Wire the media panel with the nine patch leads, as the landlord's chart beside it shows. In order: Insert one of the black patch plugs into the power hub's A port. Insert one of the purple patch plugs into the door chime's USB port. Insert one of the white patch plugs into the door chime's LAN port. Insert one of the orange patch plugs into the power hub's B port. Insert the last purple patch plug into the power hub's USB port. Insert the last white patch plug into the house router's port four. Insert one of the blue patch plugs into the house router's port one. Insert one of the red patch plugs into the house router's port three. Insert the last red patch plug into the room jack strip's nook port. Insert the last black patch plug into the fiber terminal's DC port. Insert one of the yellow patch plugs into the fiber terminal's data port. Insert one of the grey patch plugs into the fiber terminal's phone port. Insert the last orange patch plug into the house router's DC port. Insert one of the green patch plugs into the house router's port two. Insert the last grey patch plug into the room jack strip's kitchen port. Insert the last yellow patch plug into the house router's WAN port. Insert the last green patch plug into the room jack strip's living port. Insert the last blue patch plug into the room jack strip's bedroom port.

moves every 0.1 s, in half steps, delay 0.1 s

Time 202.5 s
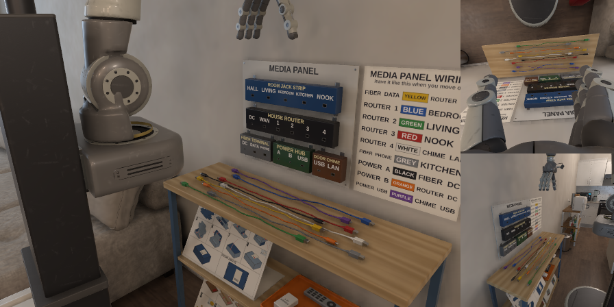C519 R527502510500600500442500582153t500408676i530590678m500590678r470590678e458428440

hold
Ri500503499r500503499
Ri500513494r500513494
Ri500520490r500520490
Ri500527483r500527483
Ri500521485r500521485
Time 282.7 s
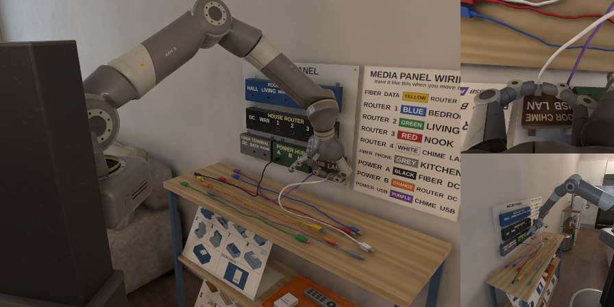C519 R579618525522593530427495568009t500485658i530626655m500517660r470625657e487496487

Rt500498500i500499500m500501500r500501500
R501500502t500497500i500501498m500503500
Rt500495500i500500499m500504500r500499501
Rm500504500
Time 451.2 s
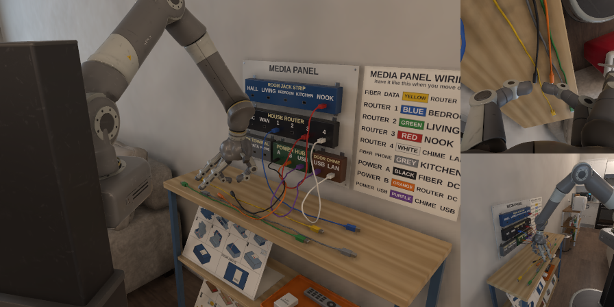C519 R500631546492599515404496471016t500479658i530625657m500518660r470625657e456483500

R502516499
R500506500
R500502500
hold
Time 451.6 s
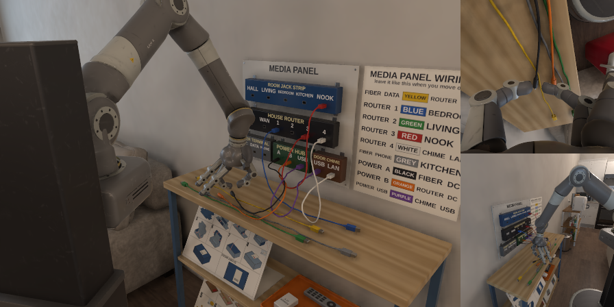C519 R500634546492598516404497471016t500479658i530625657m500518660r470625657e458487501

hold
hold
R497524510
R494546517500502500500
R495550515
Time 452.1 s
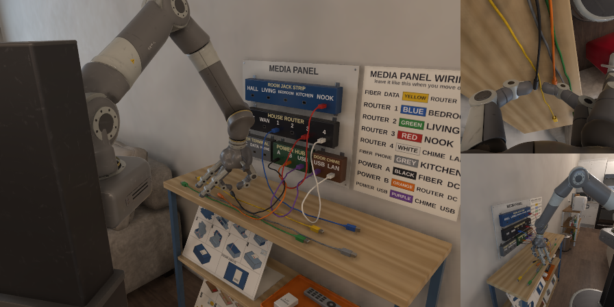C519 R500638548492598516404497471016t500479658i530625657m500518660r470625657e459488502

R498536507
R500522500
R500512500
hold
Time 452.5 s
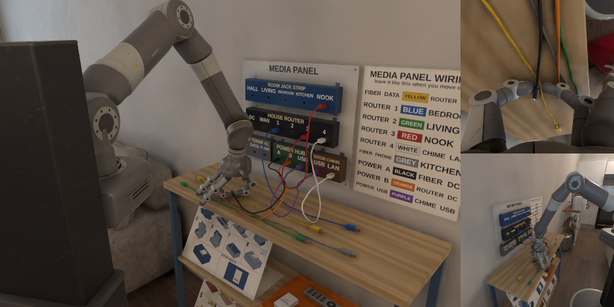C519 R500645549492598516404497472016t500479658i530625657m500518660r470625657e461495506

R498504501
R498504501500500500500
Rm500501501
hold
hold
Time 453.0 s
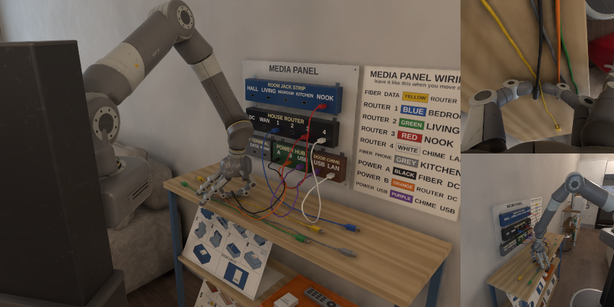C519 R500645549492598516404496472016t500479658i530625657m500518660r470625657e461495506

Rt500505500m500496501
Rm500496500
Rt500505500m500495500
Rt500504500m500495500
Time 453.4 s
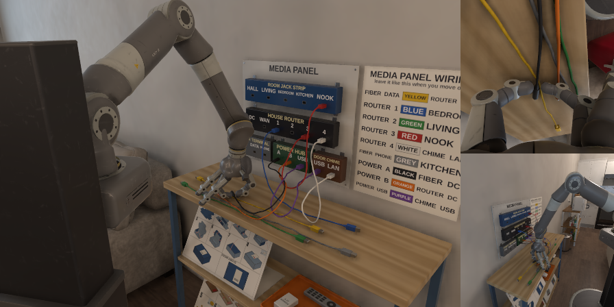C519 R500645549491598516404496472011t500482658i530625657m500516660r470625657e461495506

Rt500504500m500496500
Rm500496501
Rt500499500m500495500
Rt500500499m500499499
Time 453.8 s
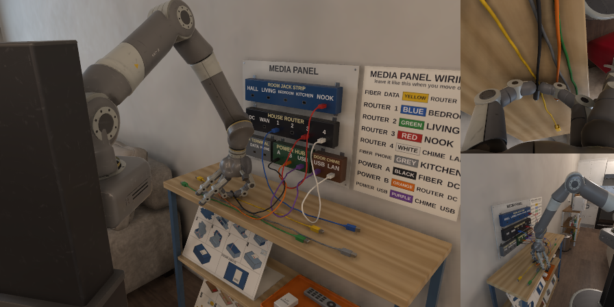C519 R500645549491598516404496472003t500486658i530625657m500512660r470625657e461495506

Rt500507496i500496503m500490494r500496503
Rt500513493i500493506m500482489r500493506
Rt500516490i500493506m500478485r500492506
Ri500492506r500492506
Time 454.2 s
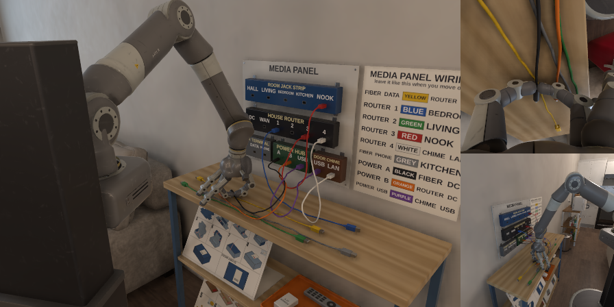C519 R500645549491598516404496472000t500487658i530621660m500510659r470621660e461495506

R499500503i500492506m500478486r500492506
R498490501i500492505r500492505
R498480501t500514491i500492505r500492505
R500474500i500492505m500478485r500492505e496482489
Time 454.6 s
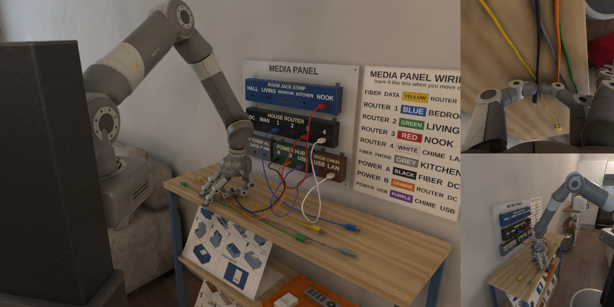C519 R500644549492598516404496472000t500488657i530612667m500509659r470611667e461494505

R500474500t500515491i500492505m500477485r500492505
R500476500i500492505r500492504
R500482500i500492504r500492504
R500492500t500515490r500493503
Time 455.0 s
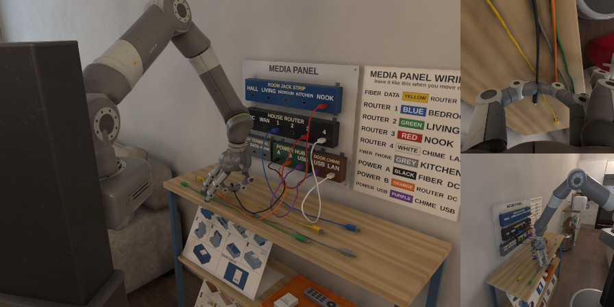C519 R499638549492598516404497472000t500489658i530602673m500509659r470601673e459490503

R502498499i500496502m500476484
hold
hold
Ri500515492r500512494
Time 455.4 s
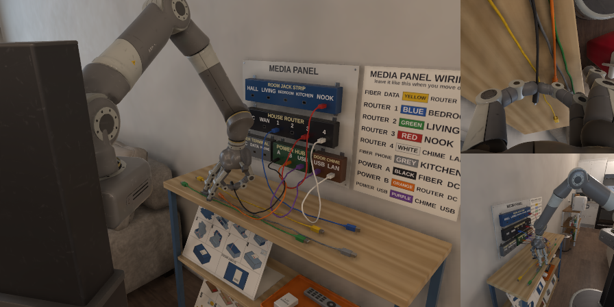C519 R500637549492598516404497472000t500489658i530596676m500509660r470595676e459490503

Ri500515492r500515492
Ri500515491r500515492
Ri500513490r500514491
Ri500512491r500514490
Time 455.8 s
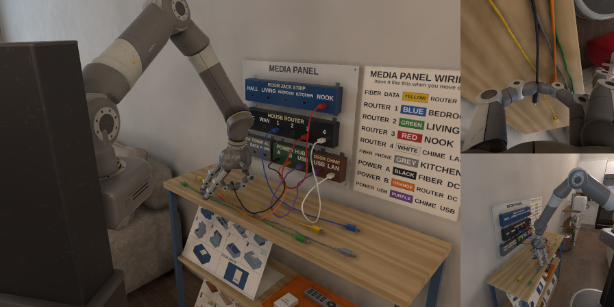C519 R500637549492598516404497472000t500489658i530610668m500509660r470609669e459490503

Ri500511490r500512490
Ri500508493r500509492
Ri500504496
hold
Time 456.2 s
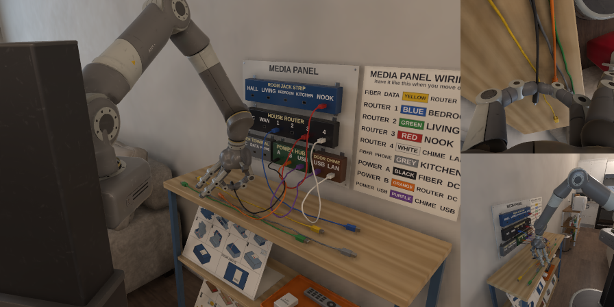C519 R500637549492598516404497472000t500489658i530622659m500509660r470624657e459490503

hold
R500454504500504500500
R498410511500512500500
R493396522498522501500
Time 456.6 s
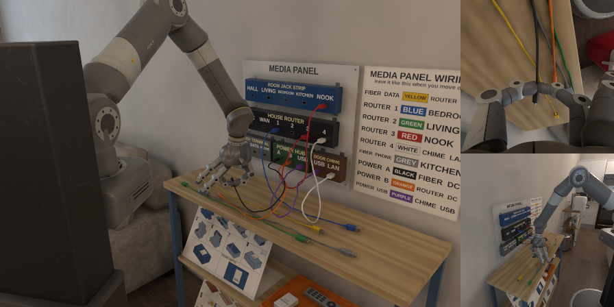C519 R500631550492598516403497474000t500489658i530624658m500509660r470626655e457487502

R491412531496530501500
R492436542498534501500
R491458544498536501500
R488478546498536501500
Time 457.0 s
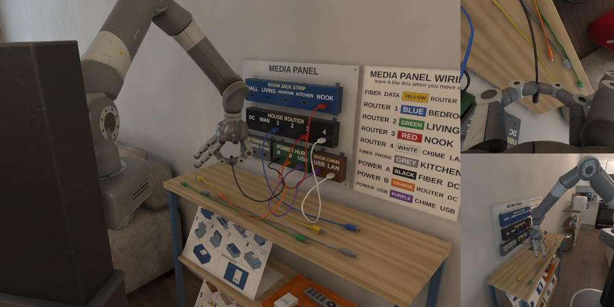C519 R498614557496599517400496497000t500489658i530624658m500509660r470626655e446479499

R486492548496536501500
R487500550496536501500e475522525
R489500549498536501500e477522524
R488500547500536500500e475524525
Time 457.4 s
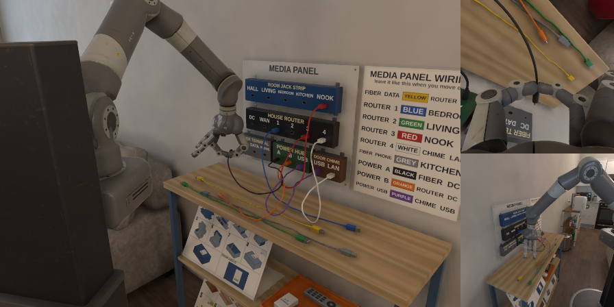C519 R495612568499599515403495525000t500489658i530624658m500509660r470626655e439482504

R488500547500536500500e475526525
R489504549498536501500e478532526
R494510552498536501500
R503524557500536500500
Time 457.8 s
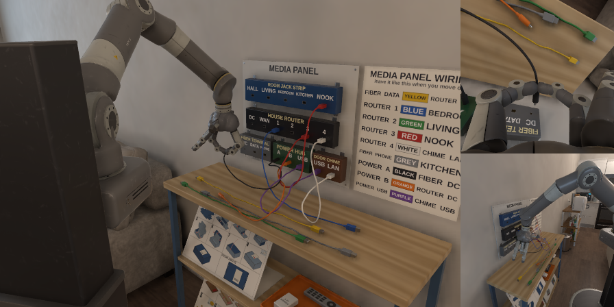C519 R493612579502599513414495551000t500489658i530624658m500509660r470626655e434488510

R511536562500532500500
R528536560500520500500
R541528551502508499500
R533514530503502501500
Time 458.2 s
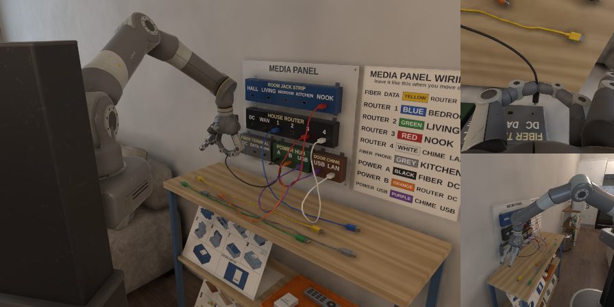C519 R497619592505599512426496567000t500489658i530624658m500509660r470626655e435502517

R514504514
R504500505502500499500
hold
hold
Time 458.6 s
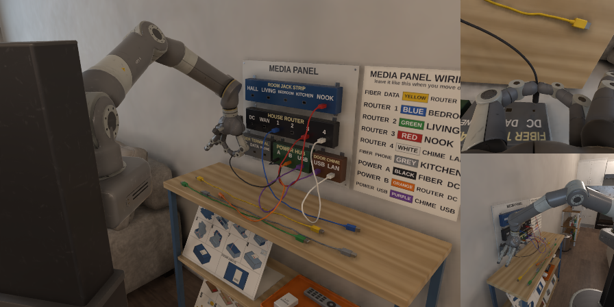C519 R500621595505599512427495568000t500489658i530624658m500509660r470626655e439508519

hold
hold
hold
R507492506500502500500
R513486512500504500500
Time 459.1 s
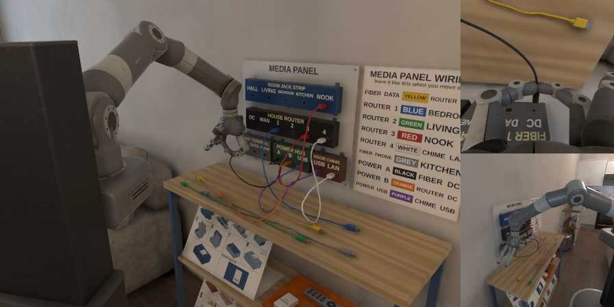C519 R501621595505599512427495568000t500489658i530624658m500509660r470626655e439508519

R513494512
R511504511
R510508509
R509508507
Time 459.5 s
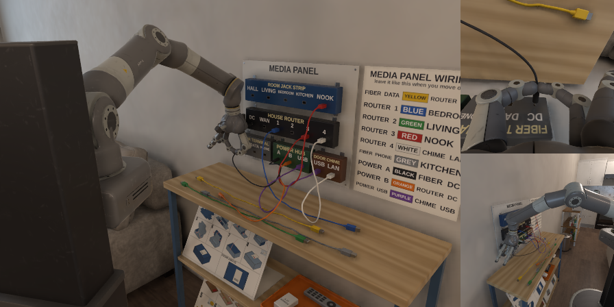C519 R503620598505599512428495569000t500489658i530624658m500509660r470626655e441511520

hold
R501500502
hold
hold
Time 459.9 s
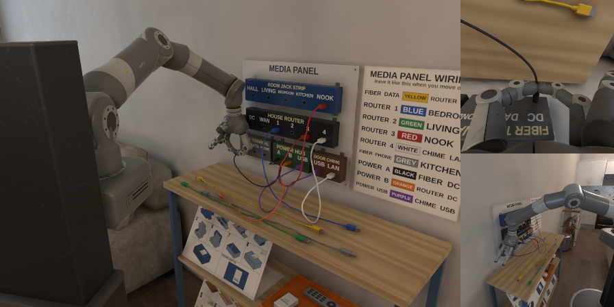C519 R504621598505599512428495569000t500489658i530624658m500509660r470626655e443513520

R501502502
R501502504
hold
hold
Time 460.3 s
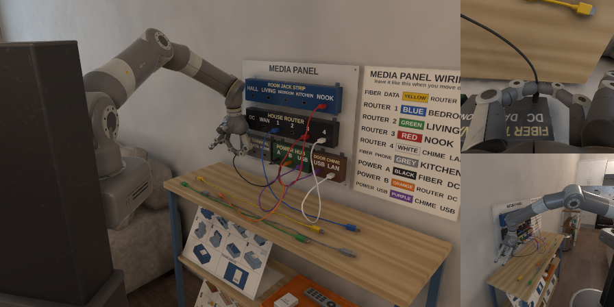C519 R504621599505599512428495569000t500489658i530624658m500509660r470626655e443513520

hold
hold
R503500501
R503502503
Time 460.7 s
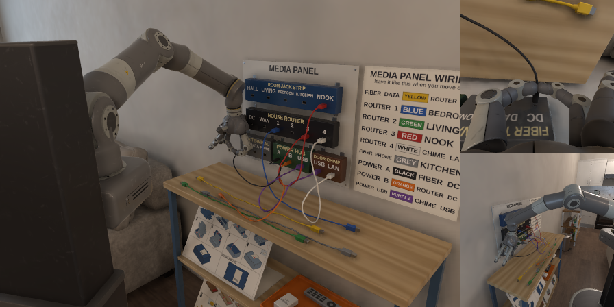C519 R504621599505599512428495569000t500489658i530624658m500509660r470626655e443513520

hold
hold
hold
R501494502
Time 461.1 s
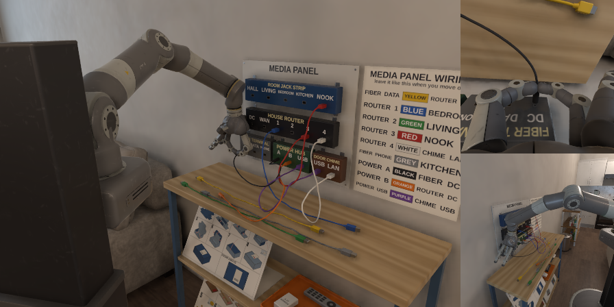C519 R505621599505599512428495569000t500489658i530624657m500509660r470626655e443514520

R501490502
R503486501
R503484501
R506488504
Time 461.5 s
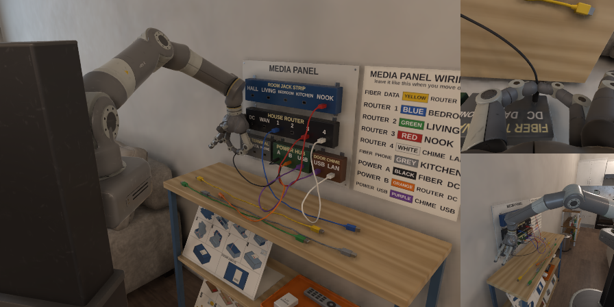C519 R504620599505599512428495569000t500488658i530624657m500509660r470626655e443513520

R507492506i500504496
hold
hold
R508490505504502499500
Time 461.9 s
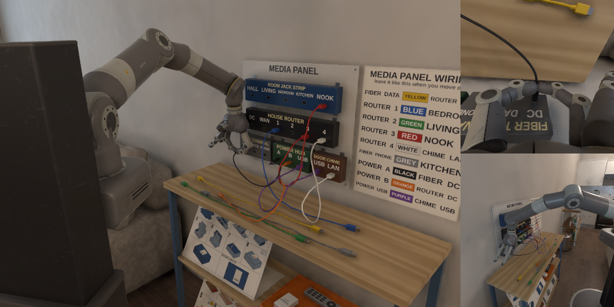C519 R504619599504599512428495569000t500488658i530625656m500509660r470626655e444513520

R511488506505500496500
R511488506506500493500
R513488510508500493500
R513488512508500493500
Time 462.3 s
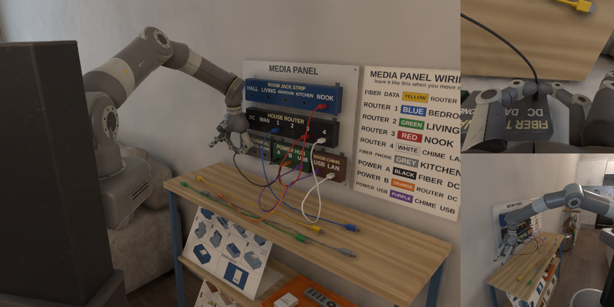C519 R505619599506599514428495569000t500488659i530626656m500509660r470626655e443512520

R515488511508500493500
R515488511506500493500
R513488512
hold
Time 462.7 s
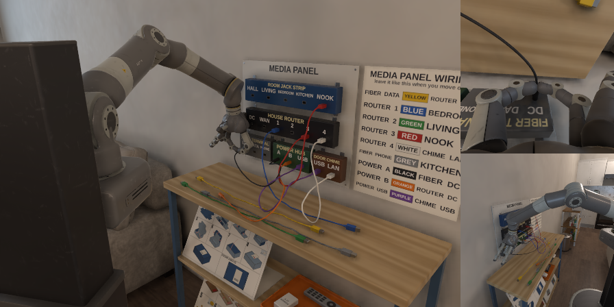C519 R506619600509598517427495568000t500488659i530626656m500509660r470626655e441511520

hold
R508492505t500492499i500500499m500509500r500499502
R502494499t500487500m500514499
Rt500486500m500516499
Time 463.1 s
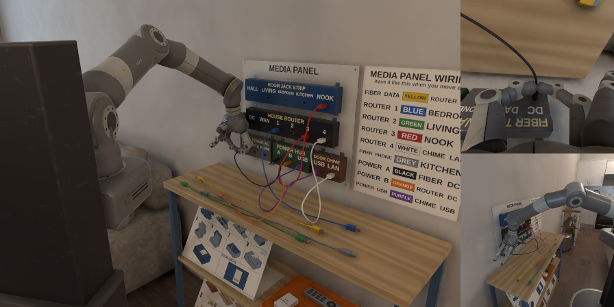C519 R506619600510598518427495569002t500486658i530624658m500511659r470626655e440511520

R502498499t500488500i500502498m500508500
Rt500498500m500500501
Rt500502500i500503497
hold
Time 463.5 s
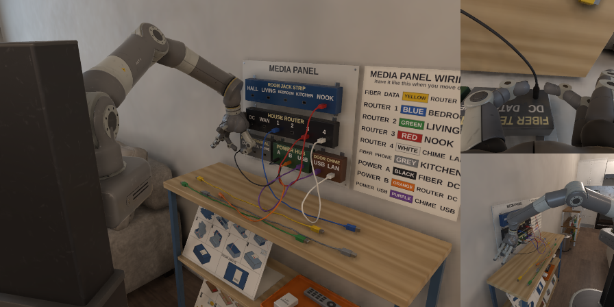C519 R506618600510598518427495569024t500475658i530621661m500522660r470625657e440509520

Rt500502500i500503497
R497494497t500503500i500505496m500498500
R483462485t500503499i500504496m500495498r500499501e486458486
R470432473500498500500t500502500i500505495m500498500r500500499
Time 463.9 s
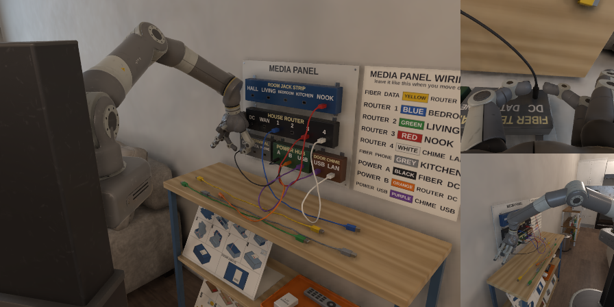C519 R505617599510598518427495569019t500478658i530620661m500519660r470625657e439509520

R461440470502486499500t500503499i500503497m500495498r500499501
R460474475502474499500t500501500i500503497m500501501r500501499
R468500483502466499500i500503497
R475508490502464499500t500499500i500503497
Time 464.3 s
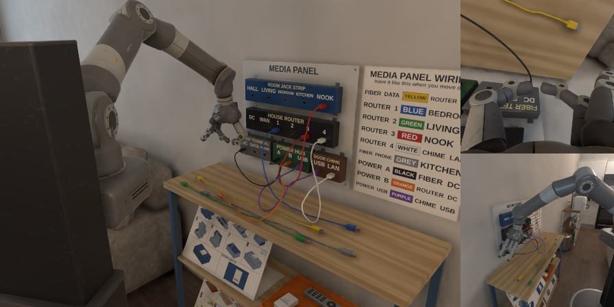C519 R497607594509597522418494558014t500480658i530619662m500517659r470625657e433495514

R476510494502466499500i500503497r500502498
R476510494502466499500i500503497
R478512493502464499500
R480510493504464499500
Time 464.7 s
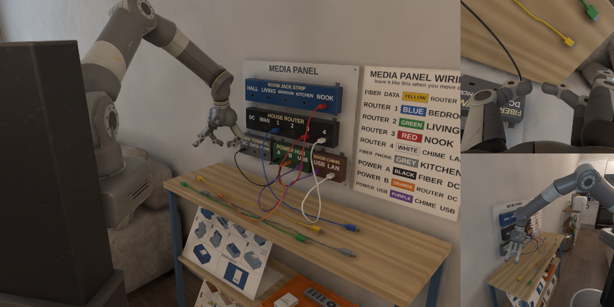C519 R492610592503597525406495533016t500479658i530616664m500518660r470623659e434491511

R478510493504464499500
R476510494503464501500i500506495e524490489
R478512493503466501500e528492489
R479512495503466501500
